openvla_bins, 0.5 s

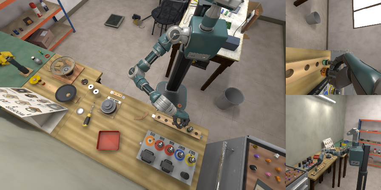R 235 186 785, 18 89 43, 96 -25 13, 23, tips 15 26 124, 24 65 125, 6 64 125, -10 41 57, -22 40 52. Base. Camera 891, 1 -44 -90

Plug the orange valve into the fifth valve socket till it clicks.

45 155 103 127 137 146 22 128 128 128 128 128 128 128 128 128 127 129 127 128 128 128 128 128 128
